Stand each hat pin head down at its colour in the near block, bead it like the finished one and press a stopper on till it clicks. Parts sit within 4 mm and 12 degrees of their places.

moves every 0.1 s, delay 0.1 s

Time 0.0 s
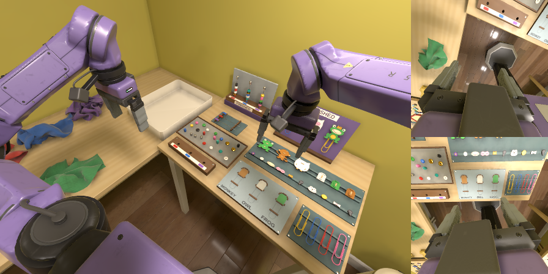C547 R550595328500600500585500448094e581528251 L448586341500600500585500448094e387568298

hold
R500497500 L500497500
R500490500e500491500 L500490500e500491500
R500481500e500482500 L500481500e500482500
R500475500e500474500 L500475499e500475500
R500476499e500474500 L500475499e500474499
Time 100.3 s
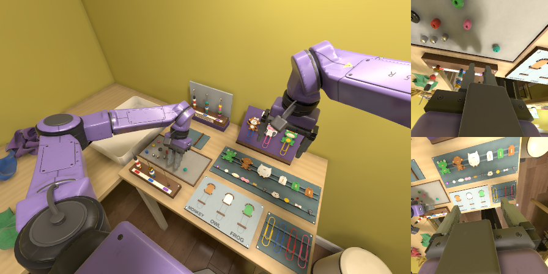C547 R550595328500600500585500448094e581528251 L470654350478590463586500450023e413584327

L515508500
L506504500
hold
hold
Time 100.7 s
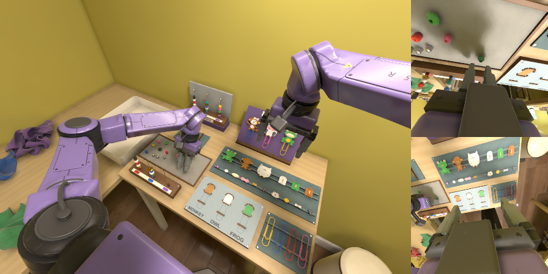C547 R550595328500600500585500448094e581528251 L477658350479590463586500450023e418589329

hold
L500506500
L500513500e502509499
L500517500e502512498
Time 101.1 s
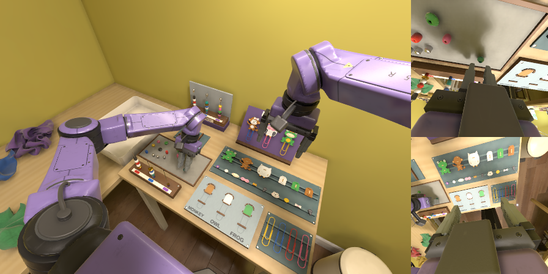C547 R550595328500600500585500448094e581528251 L477659350479591463586500450023e418589330

L500516500e502511498
hold
L500504500
hold
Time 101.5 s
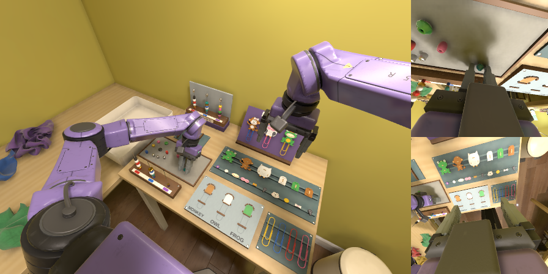C547 R550595328500600500585500448094e581528251 L478664350479591463586500450023e419593329

L500500499500500500490
hold
L499498500500500500496
L497488499
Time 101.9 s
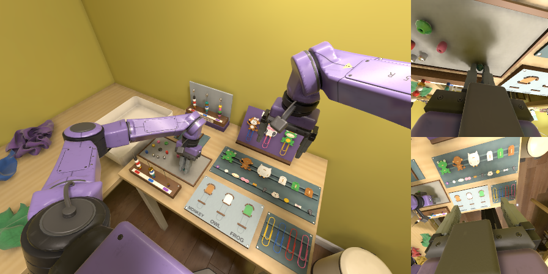C547 R550595328500600500585500448094e581528251 L478664350479591463586500450016e419593329

L494475499
L491460497
L488450497
L485444496
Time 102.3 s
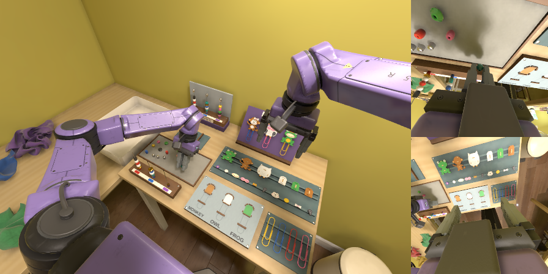C547 R550595328500600500585500448094e581528251 L475655350479591464586500450016e417589328

L481444495
L473449493
L464456490
L455469488
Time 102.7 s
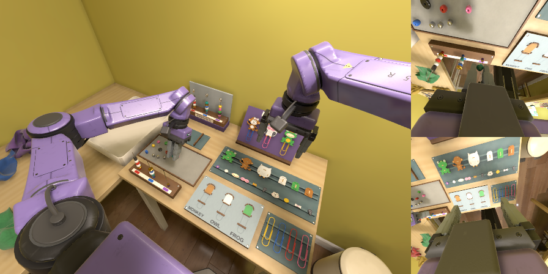C547 R550596328500600500585500448094e581528251 L468636348479591464586500450016e409581325

L451481487
L457492488
L467497491
L482500495500500501500
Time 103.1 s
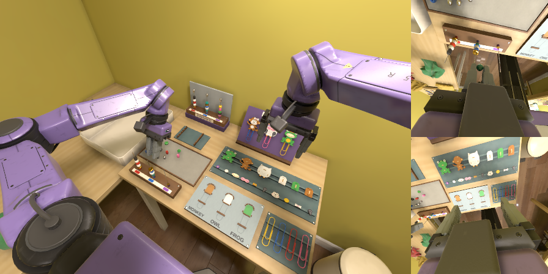C547 R550595328500600500585500448094e582528251 L452629344480591464586499450016e397577315

hold
hold
L500500500
hold
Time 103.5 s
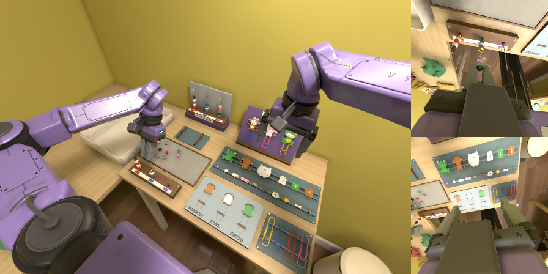C547 R550595328500600500585500448094e581528251 L449629343479591464586500450016e394576311

L499500499
L497500496
L496501492
L495501491
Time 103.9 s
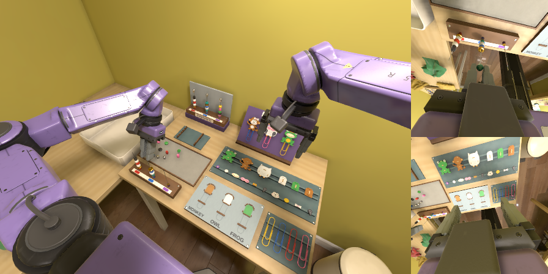C547 R550595328500600500585500448094e581528251 L448629342479591464586500450016e394576311

L496502493
L498503496
L499505499
L500508500
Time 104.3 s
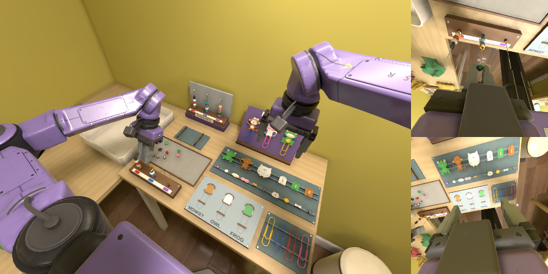C547 R550595328500600500585500448094e581528251 L447630340479591464586500450016e393576309

L500511500
L500519500
L500527499
L500530500
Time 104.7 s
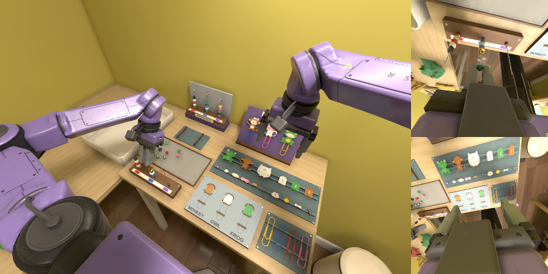C547 R550595328500600500585500448094e581528251 L447635340479591463586500450016e393576309

L500527500
L500517500
hold
hold
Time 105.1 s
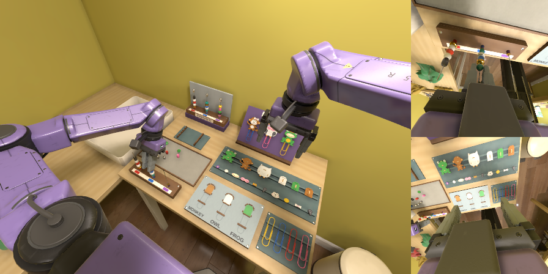C547 R550595328500600500585500448094e581528251 L447644340479591463586500450016e393577310

hold
hold
L500500500500500500510
L500500500500500500506
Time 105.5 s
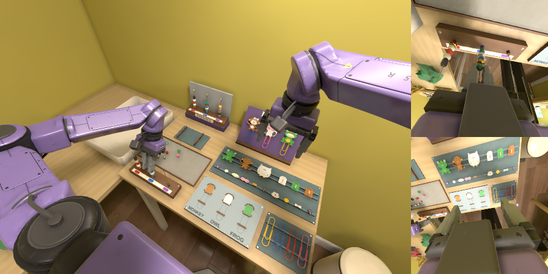C547 R550595328500600500585500448094e581528251 L447644340479591464586500450017e393577310

hold
hold
L502499502
L507498511
L512497523
